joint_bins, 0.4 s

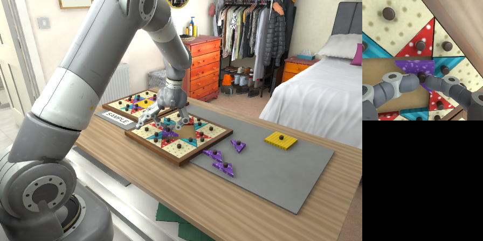R joints 7 33 28 96 -27 68 -128, 586 166 62, -10 12 -99, -64 75 15, 8, tips 0 -17 158, 30 114 165, 0 14 161, -30 115 165. Torso joints 799. Base. Camera -46 -461 533, 67 59 -44, 66 -75 -1

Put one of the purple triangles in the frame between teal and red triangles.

127 132 127 131 128 119 131 0 128 128 128 128 128 128 128 128 128 128 128 128 128 128 128 128
